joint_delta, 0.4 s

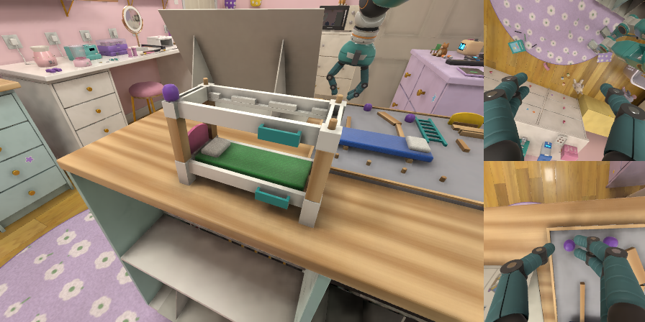R joints 59 82 -84 36 -63 58 -55, 409 -760 855, 14 -16 -98, -94 -34 -8, 29, tips 0 -23 145, 12 23 147, -12 23 147. L joints 61 111 -37 123 -64 93 -104, 301 389 1097, 0 0 -100, -76 -65 0, 112, tips 0 66 145, 12 -64 147, -12 -64 147. Torso joints 485. Base. Head -46 35. Camera 170 -63 1058, 57 -59 -57, -72 -70 0

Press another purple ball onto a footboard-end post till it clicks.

R490504500514502488505500t500501500i500499500m500499500 L500499500500500500501501t500500500i500499500m500499500 B500500500
